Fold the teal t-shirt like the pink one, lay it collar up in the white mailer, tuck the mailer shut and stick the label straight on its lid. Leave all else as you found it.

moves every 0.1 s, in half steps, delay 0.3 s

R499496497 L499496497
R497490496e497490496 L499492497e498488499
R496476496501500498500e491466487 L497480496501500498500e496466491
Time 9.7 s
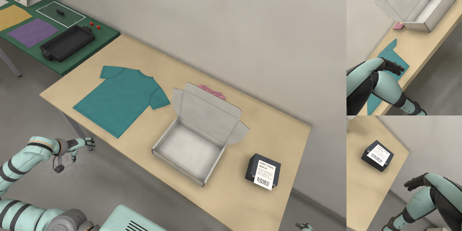C557 R607688257500600500566500575081t513490603i518589604m503590605e590690181 L416706335500600500434500425080t513510603i518411604m503410605e347697280

R496462494e487446482 L496464496e491444487
R495450493503500499500e485438486 L494454495503500499500e489432490
R496444496e485436490 L496446496e490426497
R498446499e487438496 L499446497e490426502
R500452500e487444498 L501452498e491434504
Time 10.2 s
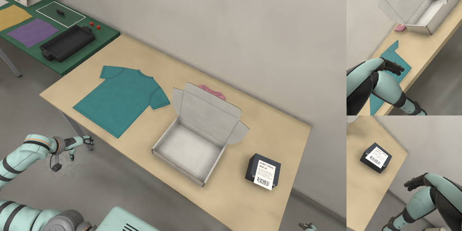C557 R607682256501600500566499575081t513490603i518589604m503590605e588682178 L416701335501600501434501425080t513510603i518411604m503410605e346690278

R500458500e488448496 L500456500e493442505
R501460498e490454497 L500460500e493448505
R499460497e490456497 L501460498e495450506
R499464497e490458497 L499462497e495452506
R500462500e491456500 L499460497e495452506
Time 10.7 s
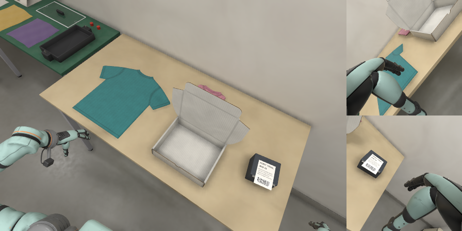C557 R606668256501600501566499575081t513490603i518589604m503590605e584665175 L416687334501600501434501425080t513510603i518411604m503410605e343671277

R500464500e491456500 L500462500e496452507
R500466500e491460500 L500466500e497458510
R502464501500500500500e492458503 L500460500500500500500e497456510
R502466501e490458502 L500462500e497456510
R500478500e492464498 L501476498499500502500e497460510
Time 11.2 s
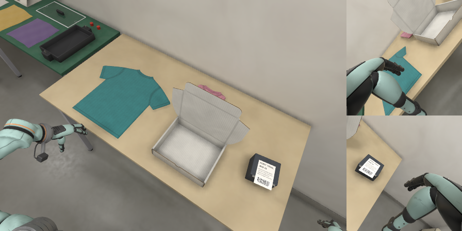C557 R607658256501600501566499575081t513490603i518589604m503590605e581652174 L416677335500600501434501425080t513510603i518411604m503410605e342658278

R500492500499500502500e496478500 L501488498e500478509
L501496498
L502498501
R500494500501500498500
R499494497
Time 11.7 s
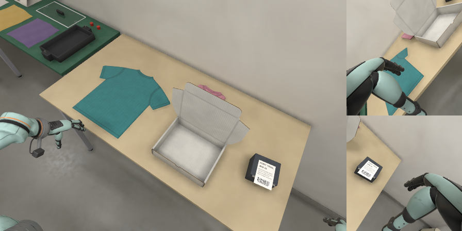C557 R607653256499600500566500575081t513490603i518589604m503590605e579642174 L416671335500600500434500425080t513510603i518411604m503410605e340648280

hold
B500502499
B501508498
B502516496
B504523493
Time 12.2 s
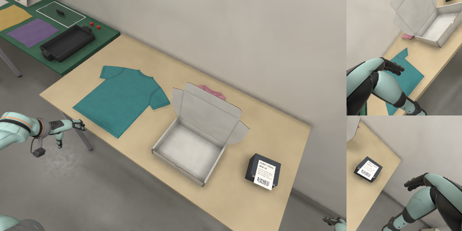C557 R607653257500600500566500575081t513490603i518589604m503590605e579642174 L416671335500600500434500425080t513510603i518411604m503410605e341648280

B505530491
B506537490
B507543488
B507549486
B508554485
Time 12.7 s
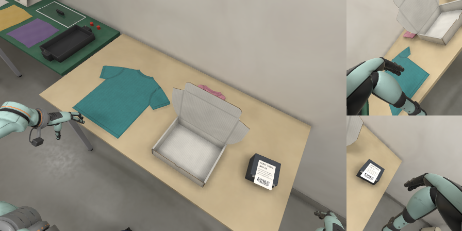C557 R601653262500600500568500574081t513490603i518589604m503590605e572642179 L412671345499600500432500426080t513510603i518411604m503410605e336648290

B509558483
B510561482
B511565482
B511567481
B511568480
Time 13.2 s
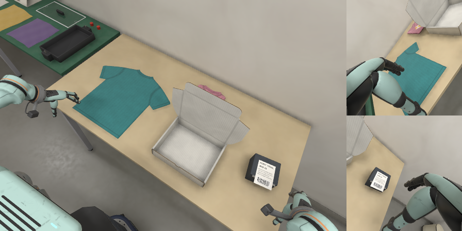C557 R585653276500600500572500570081t513490603i518589604m503590605e552642194 L402671370500600500428500431080t513510603i518411604m503410605e323648318

B511569480
B511569481
B511567481
B511565481
B510563482
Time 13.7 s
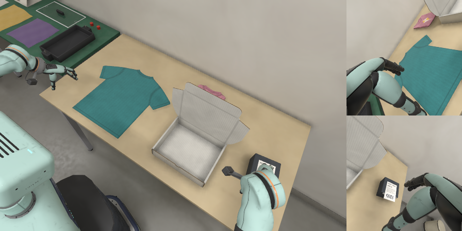C557 R566653296500600500577500564081t513490603i518589604m503590605e528642216 L390671403500600500423500436080t513510603i518411604m503410605e308648357

B509560483
B509555484
B508550486
B507545487
B506539489
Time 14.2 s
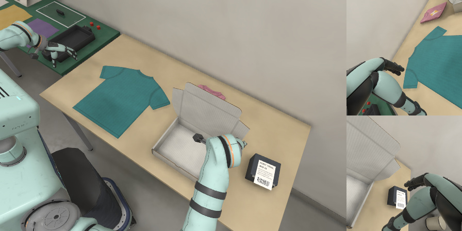C557 R550653315500600500581500558081t513490603i518589604m503590605e506642238 L382672435500600500419500442080t513510603i518411604m503410605e297648395

B505532491
B504526492
B503519494
B502511497
hold
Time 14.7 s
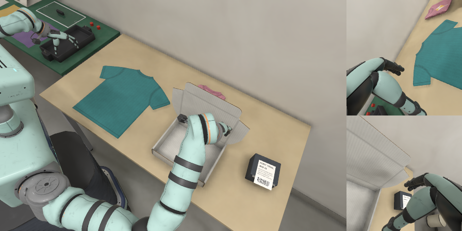C557 R541653328500600500584500555081t513490603i518589604m503590605e492642254 L378672455500600500416500445080t513510603i518411604m503410605e291648420

hold
hold
hold
hold
hold
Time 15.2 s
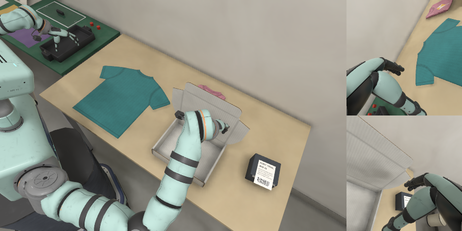C557 R540653329500600500584500554081t513490603i518589604m503590605e489642258 L378671458500600500416500446080t513510603i518411604m503410605e290648426

hold
hold
hold
Le504516509
Le511540519
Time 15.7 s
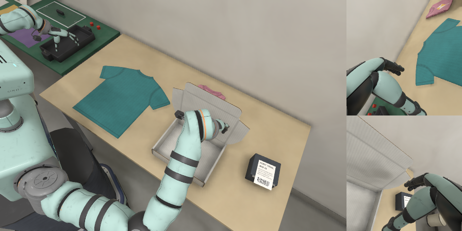C557 R540653330500600500584500554081t513490603i518589604m503590605e489642258 L378671458500600500416500446080t513510603i518411604m503410605e290648426

Le515550523
Le520548523
Le522552524
Le527552527
Le530550524
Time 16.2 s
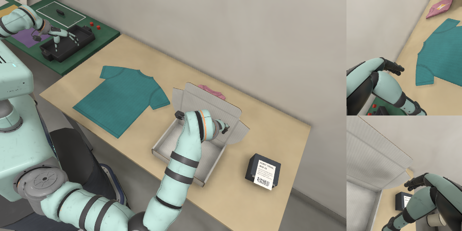C557 R540653330500600500584500554081t513490603i518589604m503590605e489642258 L378671458500600500416500446080t513510603i518411604m503410605e292656429

Le535550524
Rt500501501i500499501m500498500 Lt500499500i500501500m500502500e538544523
R485502504500492500500t500507501i500493501m500493500 L511502496500504500500t500493501i500507501m500507500
R468504511500484500500t500511501i500488501m500488500 L530504495500508500500t500489501i500512501m500512500e523506521
R458504517500480500500t500514501i500490500m500488500 L544504493500510500500t500485501i500514501m500512500e526494524
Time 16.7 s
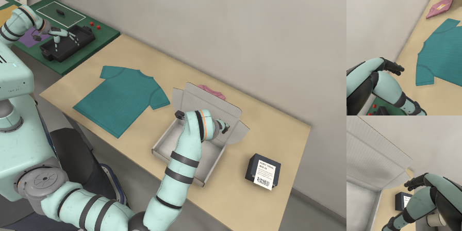C557 R540653330500600500584500554081t513490603i518589604m503590605e489642258 L378671458500600500416500446080t513510603i518411604m503410605e299670435

R452506521500476500500t500513500i500494499m500488500 L551506492500512500500t500487500i500512500m500512500e528488525
R444508523500474500500t500512500i500493499m500488500 L557508488500512500500t500488500i500511500m500512500e530484526
R437514524501474503500t500511500i500490500m500488500 L563512486501512498500t500489500i500510500m500512500
R433514527501474503500t500506500i500489500m500495500 L568512485501514498500i500503500m500502500
R429518530500472500500t500504500i500496500m500495500 L575514484499514497500t499500500i500501500m500501500
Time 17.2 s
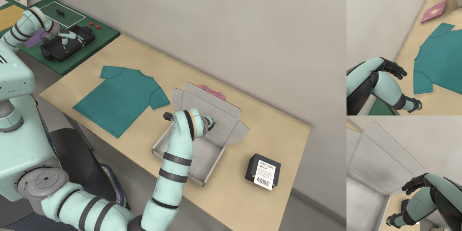C557 R530655334501600500573499568056t513506605i518575606m503574605e489643256 L389674457499600500411499454054t513494605i518428606m503426605e307672441

R427520531500472500500t500500499m500499500 L580516482499514497500t500501500i500502500m500501500
R424522531501470503500t500509499i500495499m500495499 L584518479501516498500t501489498i500510498m500506499e555462529
R421526532501470503500t500499500i500499500m500499500 L587520478501516498500t500499500i500501500m500501500e564470529
R419530533501470503500t500507499i500494499m500497499 L588522479500514496500t500496500i500502500m500502500e579498530
R419532533501468503500t500498500i500501500m500501500 L591522478498514495500t500504501i500497501e590534529
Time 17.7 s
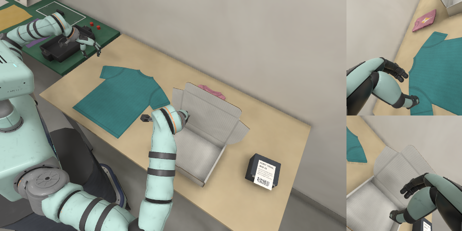C557 R511660343501600500553499585039t513514604i518566606m503565605e489645255 L410678452498600500406499465041t513487605i518435606m504433605e318662449

R419534533500468500500 L594522473500516496500t500502500i500499500e602554524
R417540532500468500500 L593528470499518497500e609560514
R420540531501466503500 L594528468499518497500e606558503
R422544531501466503500 L594530468502516496500
R423546529501466503500 L591530469502516496500
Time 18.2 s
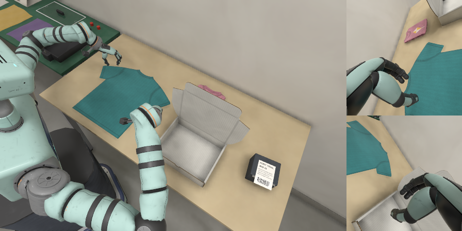C557 R489670353501600500526500596034t513517604i518563605m503563605e491650260 L435686447499600500402499479035t513485605i518437605m504436605e341663457

R427546526502468501500 L587532469499516497500
R429548525500468500500 L582534469499516497500
R434548525500466500500 L577536471501516498500
R437550523502468501500 L574536472501516498500
R443552521502468501500e493562541 L568536471499516497500
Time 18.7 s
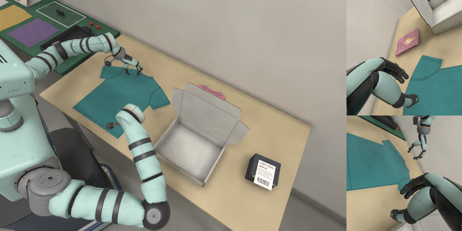C557 R468684361500600500495500600035t513516604i518564605m503563605e494661271 L460695439499600500400499495036t513485604i518437605m504436605e368676455

R448550519500468500500e488560541 L563534473500516496500
R454550517500470500500e487554536 L556536477502516496500
R456550516500470500500e485552530 L551536478501516498500
R462550513500470500500 L544536479501516498500
R468546511502470501500 L538534483499514497500
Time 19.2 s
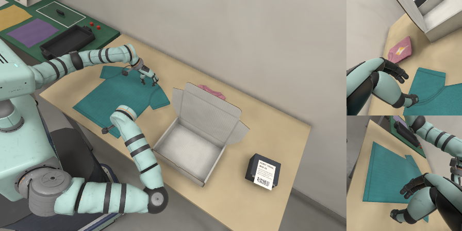C557 R452698368500600500464500593035t513516604i518564605m503563605e493675283 L480705432499600500401499510036t513485604i518437605m504436605e387683447

R471544510502472501500 L532532485499514497500
R474542507500472500500 L527530487501514498500
R479540505500472500500 L521528488501512498500
R484538505500474500500 L516528490501512498500
R487534505500476500500 L512526490500512500500
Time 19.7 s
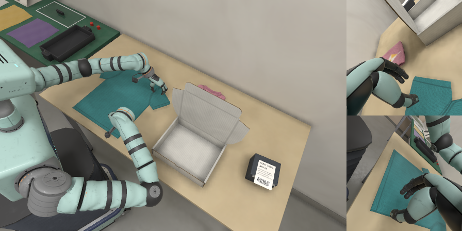C557 R443713372500600500439500579035t513516604i518564605m503563605e489687290 L491716427500600500403500525036t513485604i518437605m504436605e397687439

R489530504500476500500 L508522493500512500500
R492526503500478500500 L504518496501512498500
R495522502500480500500 L503516495501510498500
R496512500501486498500 L502508496500506500500
hold
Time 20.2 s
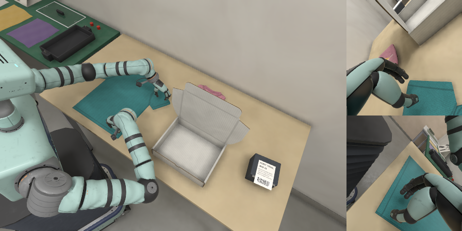C557 R440723373500600500421500562035t513516604i518564605m503563605e485694294 L495724425500600500407500536036t513485604i518437605m504436605e402689434

R498498499500500500500
hold
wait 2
R499496497 L496496498
R499494497 L496494498
L496494498
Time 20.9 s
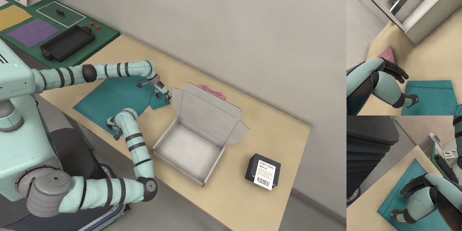C557 R439726374500600500417500555035t513516604i518564605m503563605e484696296 L496726425500600500408500540036t513485604i518437605m504436605e403689432

hold
hold
R498504499 L499502497
R499512497 L499510497
R499516497e489518495 L500516496
R499516497 L502518496
